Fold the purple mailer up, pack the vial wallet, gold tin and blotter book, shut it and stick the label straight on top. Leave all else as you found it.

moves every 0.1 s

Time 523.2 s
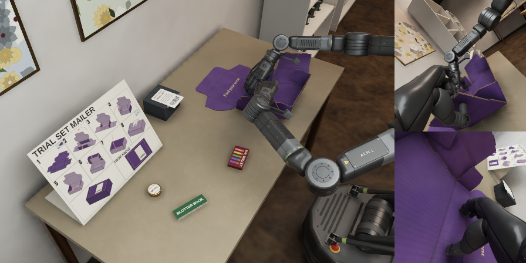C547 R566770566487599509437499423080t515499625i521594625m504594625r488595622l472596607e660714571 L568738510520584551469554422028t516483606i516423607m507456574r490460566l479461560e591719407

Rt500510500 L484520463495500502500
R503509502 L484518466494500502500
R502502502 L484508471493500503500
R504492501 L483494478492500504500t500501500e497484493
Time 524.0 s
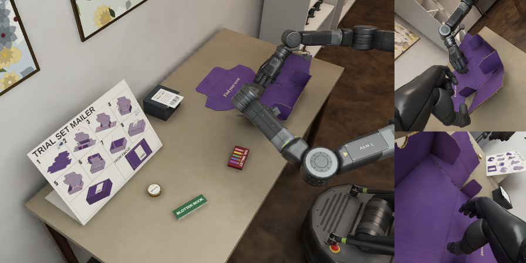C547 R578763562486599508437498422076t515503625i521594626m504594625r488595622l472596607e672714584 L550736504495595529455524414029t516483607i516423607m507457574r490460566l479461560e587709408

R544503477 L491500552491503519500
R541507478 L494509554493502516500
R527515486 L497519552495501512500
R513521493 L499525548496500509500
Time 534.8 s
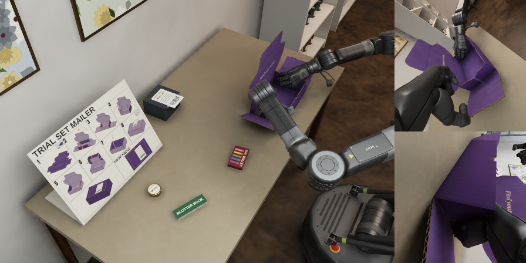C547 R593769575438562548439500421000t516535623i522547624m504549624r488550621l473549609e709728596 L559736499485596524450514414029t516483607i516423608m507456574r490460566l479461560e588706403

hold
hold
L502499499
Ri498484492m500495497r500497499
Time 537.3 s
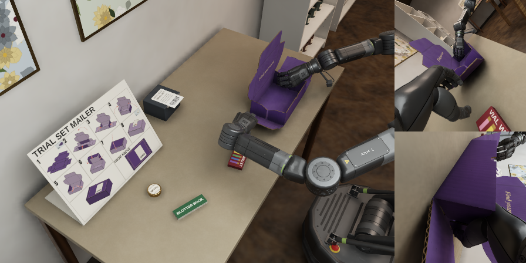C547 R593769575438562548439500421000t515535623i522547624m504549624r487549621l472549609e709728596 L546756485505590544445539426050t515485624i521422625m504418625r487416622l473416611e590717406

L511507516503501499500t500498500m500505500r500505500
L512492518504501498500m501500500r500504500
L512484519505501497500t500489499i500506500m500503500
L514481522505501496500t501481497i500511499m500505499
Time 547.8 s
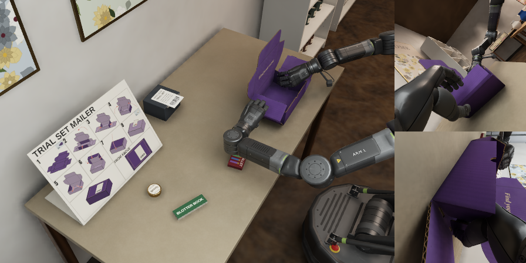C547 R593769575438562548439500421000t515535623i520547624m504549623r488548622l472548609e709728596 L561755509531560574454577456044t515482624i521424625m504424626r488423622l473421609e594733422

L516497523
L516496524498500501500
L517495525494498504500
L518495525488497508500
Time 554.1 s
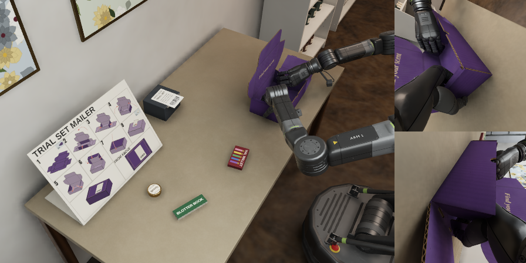C547 R593769576438562548439500421000t515535623i521548625m504549624r487548622l473548609e709728596 L570769525464592513450493413007t516465624i521442624m504442624r487442622l473441609e586717425

L499498498512500515500
L499497499512501515500
L499498499511501515500
L500499499510500515500i500501499m500501499
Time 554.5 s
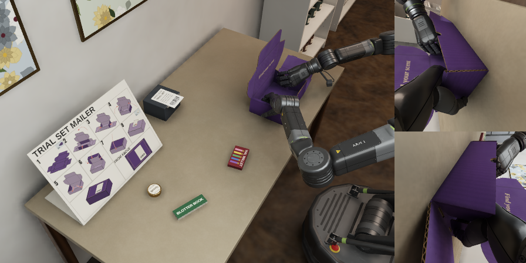C547 R593769576438562548439500421000t515535623i521548625m504549624r487548622l473548609e709728596 L569768525445579527451496413009t516465624i521441625m503441624r488441622l473440609e588720416

L500501499508500513500
L500502498506500509500
L500504498503500505500
L500506497t500500499
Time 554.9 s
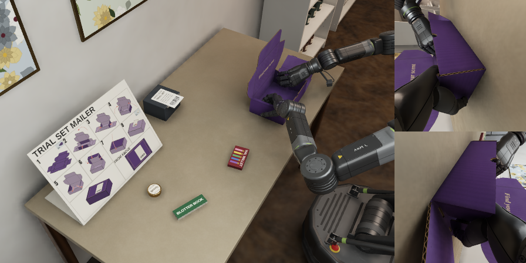C547 R593769576438562548439500421000t515535623i521548625m504549624r487548622l473548609e709728596 L568768526437570532452497412009t516465624i521441624m503441624r488441622l473440609e591724413

Rr500498499 Li499501500
Lm501502499
Lt499502501i500497501m501498501r500499500l499498500
Lt500498500i501498501m501499501r500502500l499501500
Lt500496499i501500500
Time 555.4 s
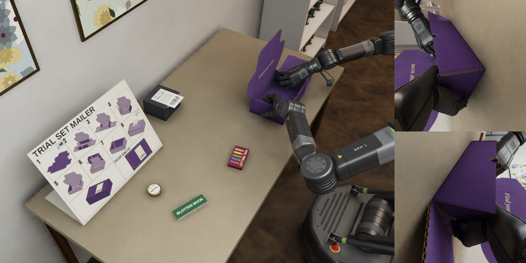C547 R593769576438562548439500421000t515535623i521547625m504549624r487547622l473548609e709728596 L568768526437571532452497412012t515466624i520439625m504440625r488440622l473439609e591724413

L500500497t500501500i500497500m500496501r500497500l499497501
L500494498501501501500t499511501i500490501m500489501r500489500l499489501
L500487499503503500500t499518501i500486500m500488500r500485500l500483500
L501481501504504499500t500516501i500488500m500488500r500490499
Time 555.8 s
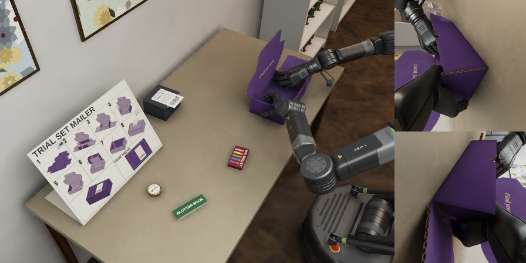C547 R593769575438562548439500421000t515535623i521547625m504549624r487547622l473548609e709728596 L568765525438570534450498413030t515474624i521428626m504430626r487431622l472430610e590722412

L502473502i500492499r500491499l501491499
L504467504500501498500i500496500
L508465503495499490500
L512464501490497480500l500499500
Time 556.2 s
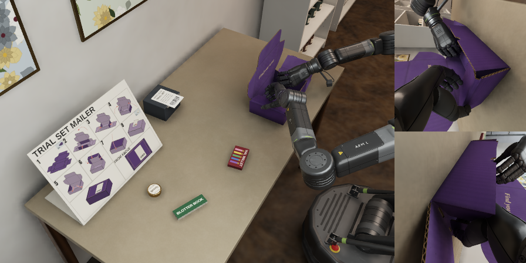C547 R593769575438562548439500421000t515535623i521547625m504549624r487547622l473548609e709728596 L570753526443575534449501414048t515484625i521420625m504423625r487422622l473421609e588716413

L513464499488496476500i500502500
L512467499488497477500
L508478499492498485500i500502500
L504492499
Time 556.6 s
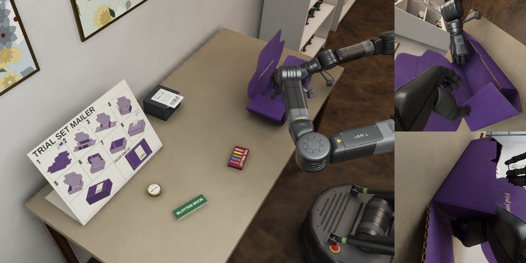C547 R593769575438562548439500421000t515535623i521547625m504549624r487547622l473548609e709728596 L576741526468593520453502412047t515484625i521422625m504423625r487422622l473420609e584707420

Rt501521491r501498499 Li500501500
hold
L499498498501501499500t500499500r500501500l500501500
L492492491505503494500i500501500m500501500
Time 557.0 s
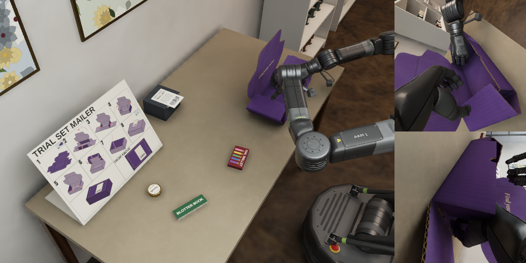C547 R593769575438562548439500421000t515535623i521547624m504549624r487547622l473548609e709728596 L576741525469593520453503412046t515484625i521422625m504423625r487422622l473420609e584707420

L484487483510506489500
L477492475514509485500
L474500472516510483500
L473506472517510482500
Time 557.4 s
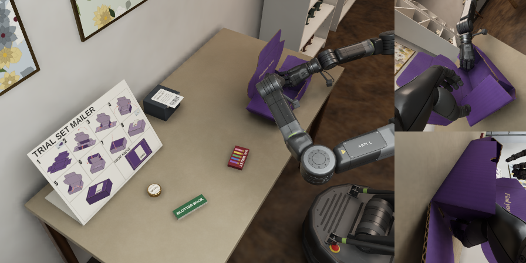C547 R593769575438562548439500421000t515535623i521547624m504549624r487547622l473548609e709728596 L568738517491591540446529421045t515483625i521423625m504424625r487423622l473421609e587713411

L475511474518510482500e508523499
L481521480519510482500e508526509
L487531486520509483500e509531520
L495538494520507486500e510532528
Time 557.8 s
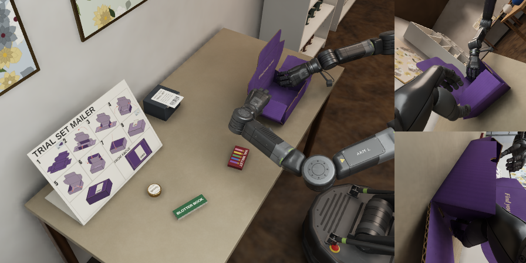C547 R593769575438562548439500421000t515535623i521547624m504549624r487547622l473548609e709728596 L560745508521574564449564443045t515483625i521423625m504424625r487423622l473421609e591724414

L501538501517505489500e511530533
L509524511509503494500e510523526
L515508520502501498500
L517497523
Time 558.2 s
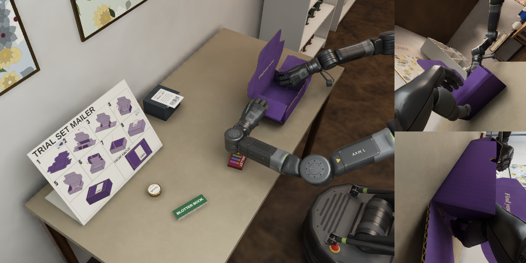C547 R593769575438562548439500421000t515535623i521547624m504549624r487547622l473548609e709728596 L563755512530560574454577457044t515483625i521423625m504424625r487423622l473421609e594734424

L517495523
L517494525494498504500
L517495525488497508500
L515497519486496511500
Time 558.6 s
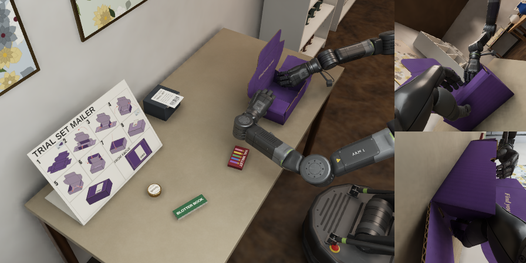C547 R593769575438562548439500421000t515535623i521547624m504549624r487547622l473548609e709728596 L569754523525568569451570448045t515483625i521423625m504424625r487423622l473421609e595734424

L512501513487496513500e492486490
L509503509486496512500t500499500
L506502507485496511500
L504503506485495510500
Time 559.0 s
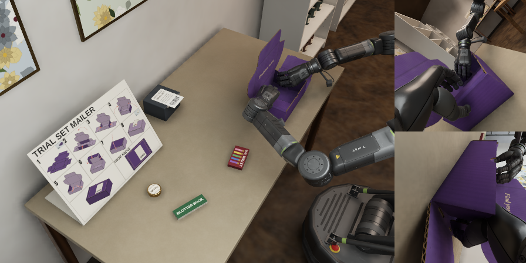C547 R593769575438562548439500421000t515535623i521547624m504549624r487547622l473548609e709728596 L572755527508585552444547432045t515483624i521423625m504424625r487423622l473421609e591727421

L503505505486495509500
L503507504487496509500
L503508504487496509500
L502510503488496508500
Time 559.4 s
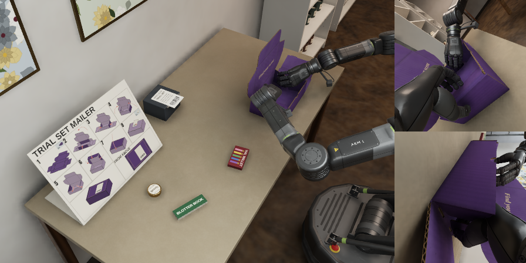C547 R593769575438562548439500421000t515535623i521547624m504549624r487547622l473548609e709728596 L572759528493594533444524421045t515484625i521423625m504424625r487423622l473421609e588721423

L501511502490497506500t501498500
L501512501493498504500i500501500
L501511500496499503500
L501507500t500498499e499498502
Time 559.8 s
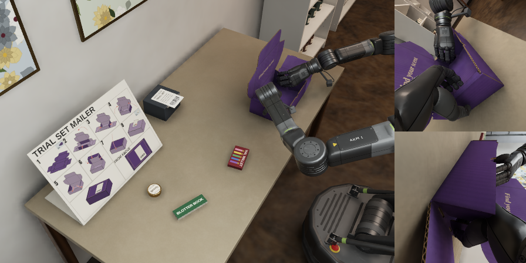C547 R593769575438562548439500421000t515535623i521547624m504549624r487547622l473548609e709728596 L572764528486596522446511417045t515483625i521424625m504424625r487423622l473421609e587719426

Lt500497499
hold
hold
L500505499497499502500t500500501m500505500r500505500l500505500
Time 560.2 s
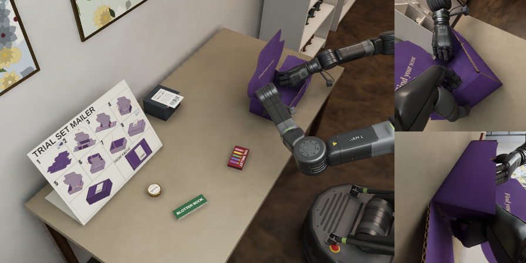C547 R593769575438562548439500421000t515535623i521547624m504549624r487547622l473548609e709728596 L572765528485596522446511417045t515483624i521424625m504424625r487423622l473421609e586719426

L500509498495498503500
L500509498495499503500m500505500r500505500l500505500
L499506498496499503500t500494499i500503500m500501499r500504500l500504500
L499503498497499502500t501492499i500503500
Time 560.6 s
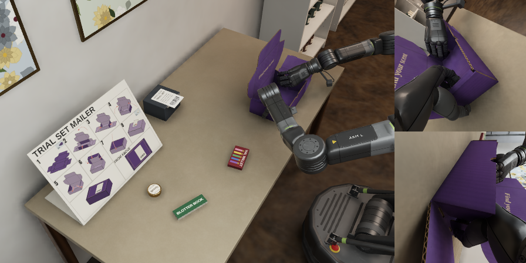C547 R593769575438562548439500421000t515535623i521547624m504549624r487547622l473548609e709728596 L572769527481597515447502415041t515482625i521425625m504429625r487429622l473427609e586718427

L499500498498499501500t500491499i500504500m500501500r500503500l500503500
L499499497t500494499i500503499m500502500r500503500
L499499497502500499500t500494499i500504499m500504500l500503500
L499498497505501498500t501494499i500505499m500505499r500503500
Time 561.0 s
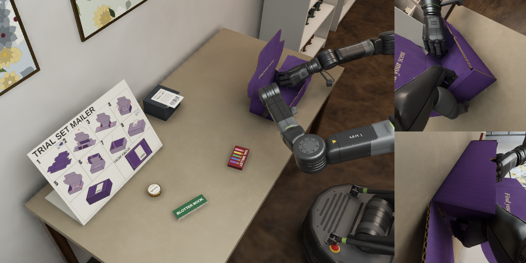C547 R593769575438562548439500421000t515535623i521547624m504549624r487547622l473548609e709728596 L571769526481597514448502415031t515475624i521429625m504430625r487432622l473430609e586718427

L498497496507502496500t501493499i500505500l500502500
L498497496508503495500t500493499i500505500m500505499r500502500l500502500
L498497496509503495500t500492498i500505499m500505499r500502500l500503500
L499498496508502495500t500491498i500506499m500505499r500503500l500503500
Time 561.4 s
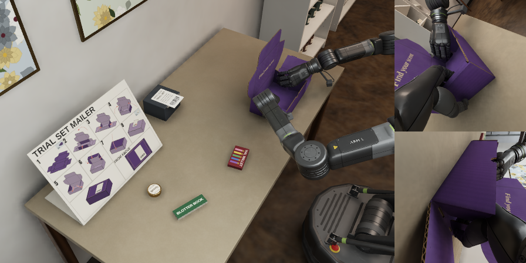C547 R593769575438562548439500421000t515535623i521547624m504549624r487547622l473548609e709728596 L570768525487596526445515418021t516470623i521433625m504434624r487435622l473433609e588721423

L499499496506502496500t500491498i500506499m500505499r500503500l500503500
L500499498503501498500t501491498i500506499m500505499r500503500
Lt501490497i500506499m500505499r500503500l500503500
L502499501494498503500t501489497i500506499m500505499r500503500
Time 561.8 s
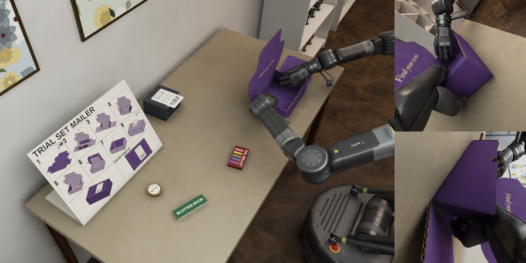C547 R593769575438562548439500421000t515535623i521547624m504549624r487547622l473548609e709728596 L570768524491595531445521420011t516465622i521439624m504439624r487439622l473436609e589723421

L503500503488497508500t501488496m500505499l500503500
L503500504486496509500t501488496i500505499m500504499r500503500l500503500
L503500504487496508500t501486495i500504499m500504499e493483514
L502499503492498506500t501485494i499505498m500504499r500502500l500502500
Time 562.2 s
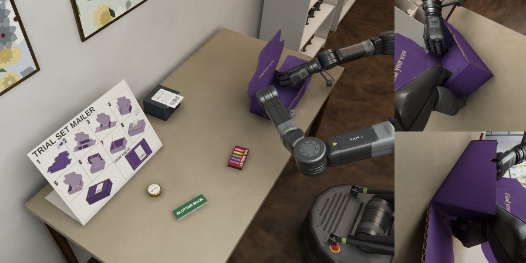C547 R593769575438562548439500421000t515535623i521547624m504549624r487547622l473548609e709728596 L570769524480597512448500415006t516463622i521443623m504443623r487442622l473440609e586717426

Lt502483493i499506498m500504499r500502500l500502500
Lt502481493m500505499
Lt502480492i500507498r501504498
Lt502479492i500508498m500506498r501505498l500501500
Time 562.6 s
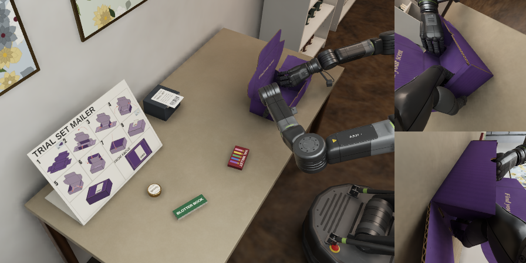C547 R593769575438562548439500421000t515535623i521547624m504549624r487547622l473548609e709728596 L570769525477597510448497415005t515463623i521443624m504443624r488443622l473442609e586716427

L501498501503500498500t502477490i500509497m501507497l500502500
L501497500508502495500t503476490i500509497r500503499
L501497499512503492500t503474488i500510496m501508497r500503499l500502500
L500497498515504491500
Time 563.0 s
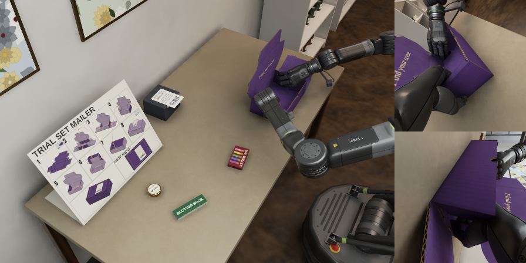C547 R593769575438562548439500421000t515535623i521547624m504549624r487547622l473548609e709728596 L570769525486596523445512417004t516463623i522444624m505444624r488443622l473443610e587719424

L500497499513503492500r500504498
Ll501504499
L501498502498499501500
L502499504491497506500
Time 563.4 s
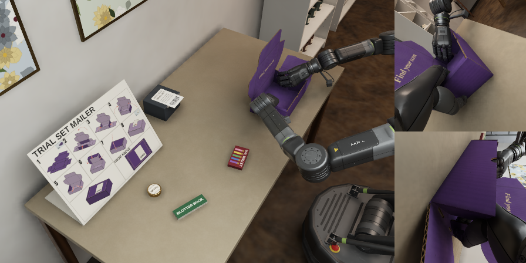C547 R593769575438562548439500421000t515535623i521547624m504549624r487547622l473548609e709728596 L570769524489596527444517419004t516462623i522444624m505444625r487443622l473442610e588722422

L503499504488496509500
L503499504487495509500
L502499504490496507500
hold
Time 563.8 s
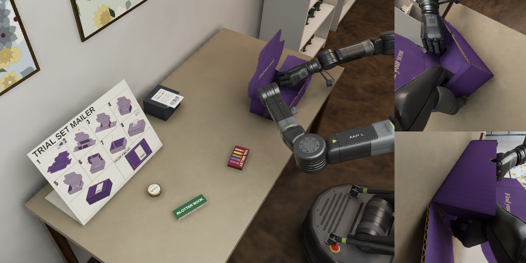C547 R593769576438562548439500421000t515535623i521547624m504549624r487547622l473548609e709728596 L570769525478597510448497415004t516463623i522444624m505444624r487444621l473445609e586717427

L501499501499499501500
hold
hold
L501499500500499504500t501479492i499506498m500506497r501502499l500501500e499495498
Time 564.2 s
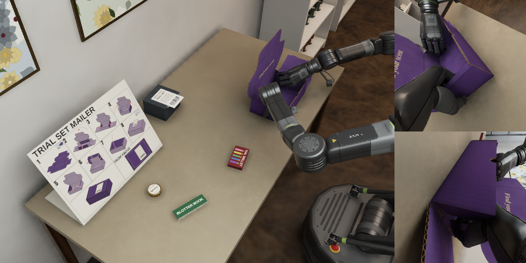C547 R593769576438562548439500421000t515535623i521547624m504549624r487547622l473548609e709728596 L570769525477597510448496415004t516463623i522444624m505444624r487444621l473445609e586716427

L501500500502498509500t501483494i499504499m500505498
L500500500505498513500t501486495i499503499m500504498
L500500500508499515500t500487496i499502500r500501499l501500499
L499499499511500515500t500489496i500501500m500504498
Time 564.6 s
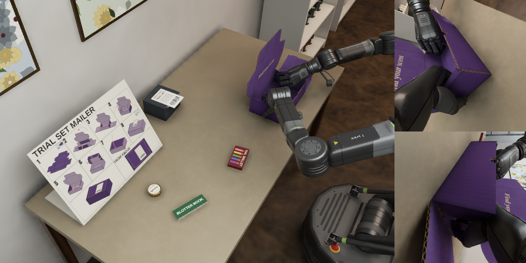C547 R593769576438562548439500421000t515535623i521547624m504549624r487547622l473548609e709728596 L570769525459589517450494413005t516464624i521444624m505443624r488443621l473444609e586716423

L499498499512501515500t500490497i500501500r500501500
L499498499511500515500r500501500
L499499499510500515500t500491497l501500500
L499501499509500513500i499500500r500503499
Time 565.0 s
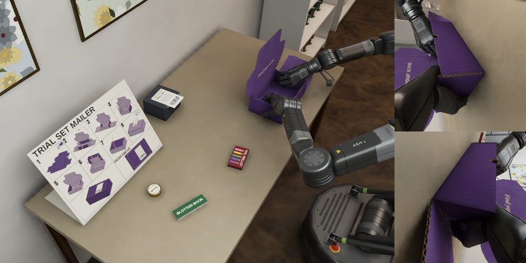C547 R593769576438562548439500421000t515535623i521547624m504549624r487547622l473548609e709728596 L568769526441575530451496413006t517464624i521443625m505443625r487442622l474443609e589720415

L499501499507500510500
L500502499t498491497i500501499l499500500
L500505499t497491497l498499500
Lt496491497i500501500
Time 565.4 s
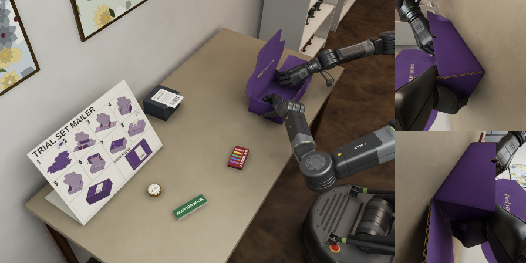C547 R593769576438562548439500421000t515535623i521547624m504549624r487547622l473548609e709728596 L568768526437571532451496413006t518464624i521443624m505443624r487443622l473443609e590722414

L500505498l499500500
Li500501500
hold
Lt496491497
L500506498
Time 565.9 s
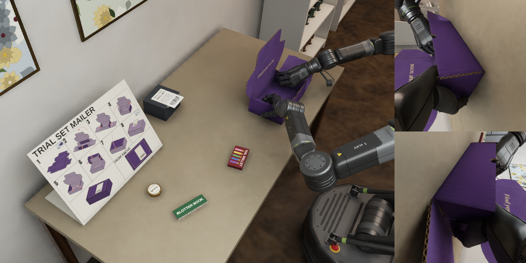C547 R593769576438562548439500421000t515535623i521547624m504549624r487547622l473548609e709728596 L568768526438571532451496413006t517464624i521443625m505443624r487443622l472443609e590722414

L500507498
L500508498t496491497
hold
Rt502521492i497480489r501498499 L499508498
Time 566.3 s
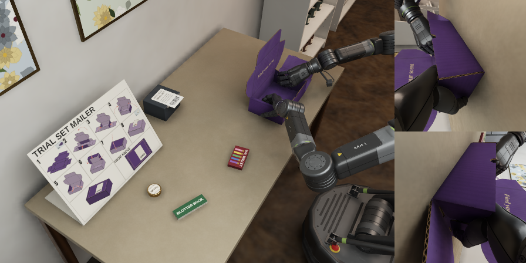C547 R593769576438562548439500421000t515535623i521547624m504549624r487547622l473548609e709728596 L568769526438572532451496413006t516464624i521443625m505443624r487443622l472443609e590722414

hold
Lt496491497
hold
hold
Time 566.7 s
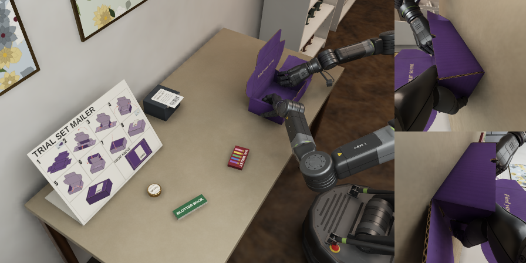C547 R593769576438562548439500421000t515535623i521547624m504549624r488547622l473548609e709728596 L568769526438572532451496413006t516464624i521443625m505443624r487443622l472443609e590722414

L500509499
hold
L500510499i500503499m500504499
hold
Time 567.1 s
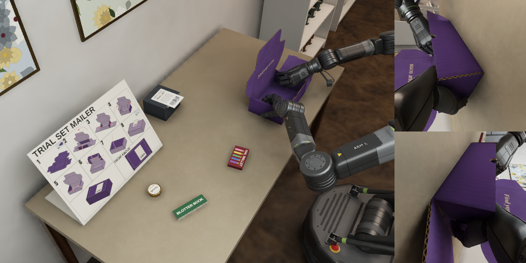C547 R593769576438562548439500421000t515535623i521547624m504549624r488547622l473548609e709728596 L568769526438572532451496413006t515465624i521444624m505444625r487443621l472443609e590722414

L500510499t497491497
hold
Lt501489497m500502499
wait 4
L500507499
L500504499
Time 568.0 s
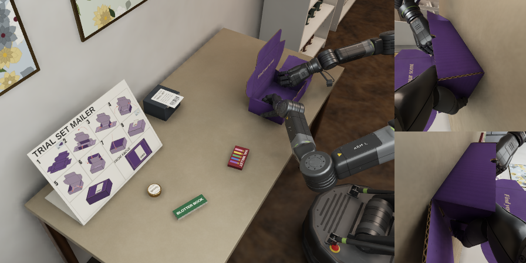C547 R593769576438562548439500421000t515535623i521547624m504548624r488547622l473548609e709728596 L568769526438572532451496413006t516465624i521444624m505444625r487444621l472443609e590722414

L500500499
L500497499
L500497499t500490497i500503499m500503499
hold
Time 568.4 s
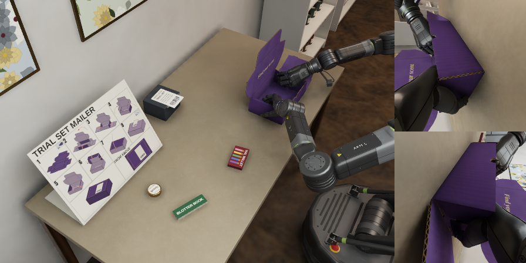C547 R593769576438562548439500421000t515535623i521547624m504548624r488547621l473548609e709728596 L568768526437571532451496413006t517464624i521444624m505443625r487443622l472443609e590722414

hold
Lt499493498i500502499m500503499r500501500
L500499500t499498500i500501500m500501500
L500498500t500501500i500499500m500499500r500499500l500499500
L500496499t500501500i500498500m500498500r500498500l500498500
L500488499503502500500t499502500i500497500m500497500r500497500l500497500
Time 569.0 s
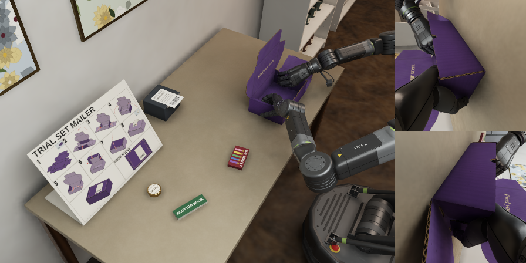C547 R593769576438562548439500421000t515535623i521547624m504548624r488547621l473548609e709728596 L568768526436570533451496413009t517466625i521442625m504442626r487442622l472442609e590722413

L501479500504504499500t500502500i500497500m500497500r500497500l500497500
L503471502t499506500i500494501m500493500r500492500l500492500
L505467503500501498500t499511500i500488501m500488500r500488500l500488500
L508465503495499489500t498515500i500484501m500485500r500485500l500486501
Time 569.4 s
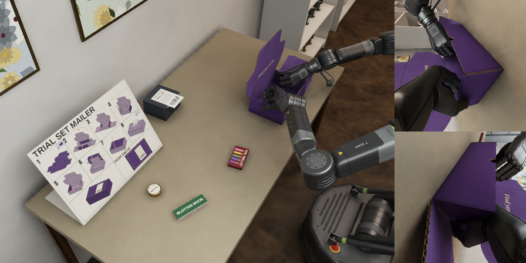C547 R593769575438562548439500421000t515535623i521547624m504548624r488547621l473548609e709728596 L569756527439570537448500415023t516473625i521435625m504434626r487434622l472434609e588717412

L511465500490497479500t499512500m500488500r500490500l500487500
L513465499487496476500t499507500r500493500
L512468498488496477500t500502500e491475518
L509479499493498485500
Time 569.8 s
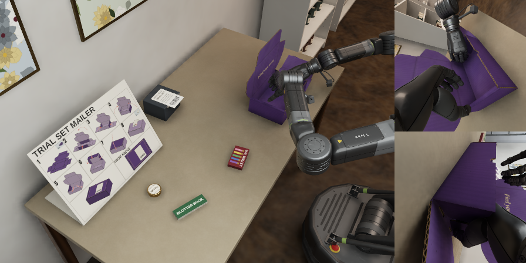C547 R593769575438562548439500421000t515535623i521547624m504548624r488547621l473548609e709728596 L575742526464591522453503412046t515484625i521423626m504423626r487423622l472421609e584706419

Ll500499500
L501499499499500499500
hold
hold
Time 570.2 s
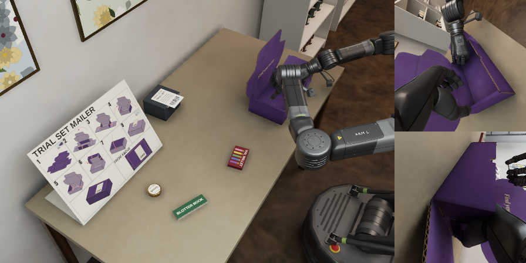C547 R593769575438562548439500421000t515535623i521547624m504548624r488547621l473548609e709728596 L576741526468593519453503412046t515484625i521423626m504422626r487422622l473420609e583704420

hold
hold
Rr500499499 L501500500
hold
hold
L501499500
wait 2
R507499503500504500500t501511497i498490495r500499500 L506502514497498494500t500505500i500495500m500495500r500495500l500496500
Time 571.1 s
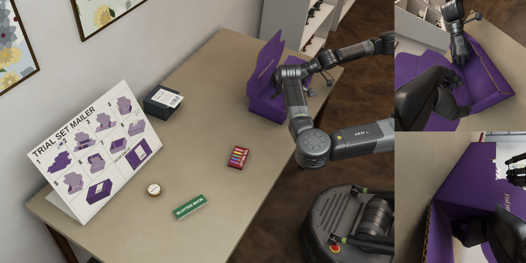C547 R593769575438562548439500421000t515535623i521547624m504548624r488547621l473548609e709728596 L576741526468593519453503412046t515484625i521423626m504422626r487422622l473420609e583704420

R512495507500508500500t500499500i500499500r500499500 L512507528495496489500t500511500i500489500m500490500r500489500l500490500
R510493507501506501500i501501500m500501500r500501500l500501500 L514516534493495487500t500511500i500489500m500489500r500489500
R505492502t500499500i502502500m500502500r500502500l500502500 L513526530494495488500
R502491498t500499500i501505501m500503500r500503500l500503500 L508537517497497493500l500498499
